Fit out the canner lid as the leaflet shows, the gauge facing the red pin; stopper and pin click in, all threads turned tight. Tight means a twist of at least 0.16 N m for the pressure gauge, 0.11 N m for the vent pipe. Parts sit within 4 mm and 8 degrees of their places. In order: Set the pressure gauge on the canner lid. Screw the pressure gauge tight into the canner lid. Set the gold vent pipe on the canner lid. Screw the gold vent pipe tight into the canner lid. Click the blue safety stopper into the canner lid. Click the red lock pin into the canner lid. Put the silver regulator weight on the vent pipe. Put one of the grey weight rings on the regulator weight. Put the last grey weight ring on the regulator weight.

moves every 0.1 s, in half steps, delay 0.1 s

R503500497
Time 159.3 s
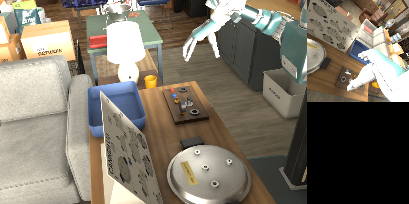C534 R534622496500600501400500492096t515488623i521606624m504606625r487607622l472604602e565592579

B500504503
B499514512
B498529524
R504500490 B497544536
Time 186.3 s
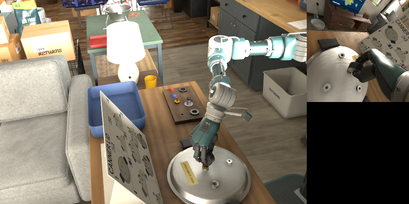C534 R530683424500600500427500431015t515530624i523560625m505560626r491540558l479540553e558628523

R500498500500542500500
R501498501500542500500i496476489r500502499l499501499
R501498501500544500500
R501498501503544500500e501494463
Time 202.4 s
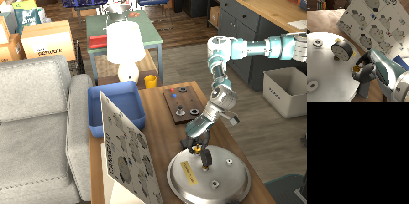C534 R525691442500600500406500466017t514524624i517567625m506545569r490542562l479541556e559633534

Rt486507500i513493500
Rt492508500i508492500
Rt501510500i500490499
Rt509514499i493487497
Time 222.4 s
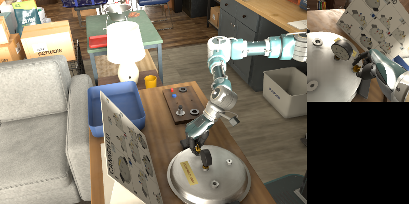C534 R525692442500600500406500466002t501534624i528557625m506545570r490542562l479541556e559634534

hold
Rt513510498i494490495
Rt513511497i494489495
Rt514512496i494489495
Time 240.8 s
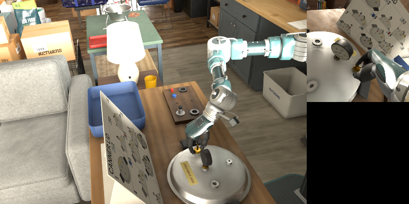C534 R525692443500600500406500466011t513528625i516563625m506545570r490542562l479541556e559634534

Rt501496500i500505500
Rt498497500i502503500
Rt492500500i507501500
Rt487504500i512496500
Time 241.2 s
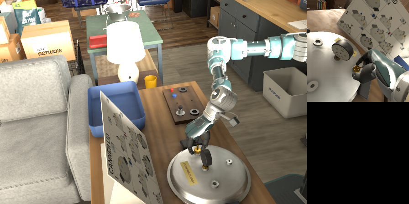C534 R525692442500600500406500466017t514524624i517567625m506545570r490542562l479541556e559634534

Rt486507500i513493500
Rt492508500i508492500
Rt501510499i500490498
Rt510514498i494487496
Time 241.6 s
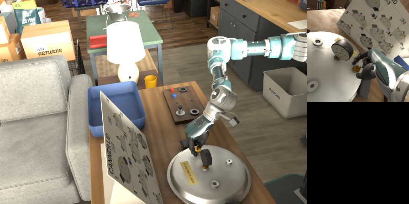C534 R525692442500600500406500466006t499531624i530560626m506545570r490542562l479541556e559634534

Rt512515498i492486495
Rt513509499i494490496
Rt513509499
Rt514510498i495490496
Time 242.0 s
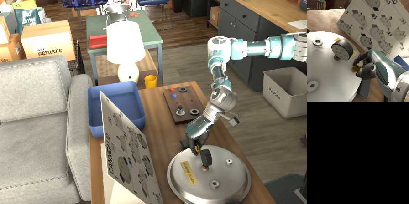C534 R525692442500600500406500466003t502533624i527557625m506545570r490542562l479541556e559634534

Rt513512497i494489495
Rt513513496i493489495
Rt513514496
Rt513515495i496487495
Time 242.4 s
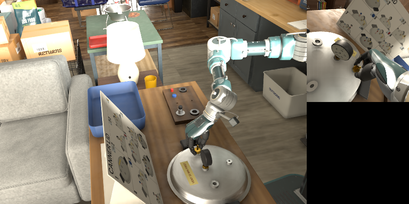C534 R525692442500600500406500466008t507529625i522561626m506545570r490542562l479541556e559634534

Ri497486495
hold
Rt503499499i497502499
Rt501497499i499505500
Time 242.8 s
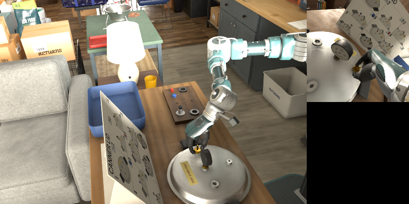C534 R525692443500600500406500466012t515527625i515563625m506545570r490542562l479541556e559634534

Rt500497499i501505500
Rt495498500i505502500
Rt489502500i511498500
Rt485506500i513494500
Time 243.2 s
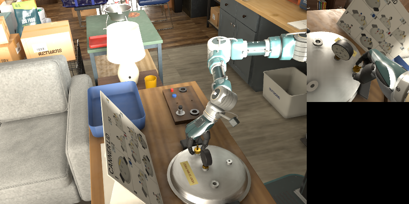C534 R525692442500600500406500466016t510525624i521566625m506545570r490542562l479541556e559634534

Rt489508500i510493500
Rt497509500i503492499
Rt507512499i496488497
Rt512515498i493485495
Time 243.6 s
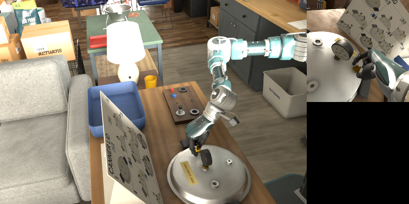C534 R525692442500600500406500466003t501533624i529557625m506545570r490542562l479541556e559634534

Rt514510499i494489497
hold
Rt513510498i493490496
Rt513511497i493489495
